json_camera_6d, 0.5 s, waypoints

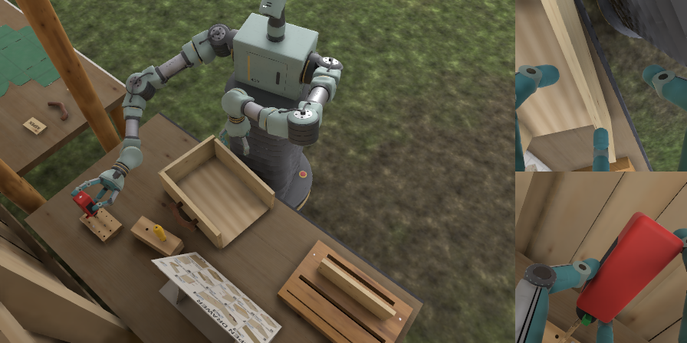R -578 122 1282, -40 77 -50, -91 -38 15, 83, tips 0 -9 144, 64 44 147, -50 36 151. L -72 -114 1440, 2 52 85, 53 -73 43, 90, tips 0 53 146, 46 -27 146, -46 -27 147. Base. Camera 2141, 2 -52 -86
{"right": {"position": [-0.578, 0.122, 1.282], "rotation": [0.070, -0.520, -0.851, -0.914, -0.376, 0.154], "gripper": 0.083, "thumb": [0.000, -0.009, 0.144], "index": [0.064, 0.044, 0.147], "middle": [-0.050, 0.036, 0.151]}, "left": {"position": [-0.072, -0.114, 1.440], "rotation": [-0.849, -0.445, 0.285, 0.528, -0.730, 0.433], "gripper": 0.090, "thumb": [0.000, 0.053, 0.146], "index": [0.046, -0.027, 0.146], "middle": [-0.046, -0.027, 0.147]}, "base": [0.000, 0.000, 0.000]}

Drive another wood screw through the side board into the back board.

{"right": {"position": [-0.572, 0.130, 1.291], "rotation": [0.073, -0.520, -0.851, -0.913, -0.377, 0.153], "gripper": 0.068, "thumb": [0.000, 0.023, 0.117], "index": [0.037, 0.016, 0.152], "middle": [-0.028, 0.009, 0.150]}, "left": {"position": [-0.072, -0.114, 1.440], "rotation": [-0.849, -0.444, 0.286, 0.528, -0.730, 0.433], "gripper": 0.090, "thumb": [0.000, 0.053, 0.146], "index": [0.046, -0.027, 0.146], "middle": [-0.046, -0.027, 0.147]}, "base": [0.000, 0.000, 0.000]}
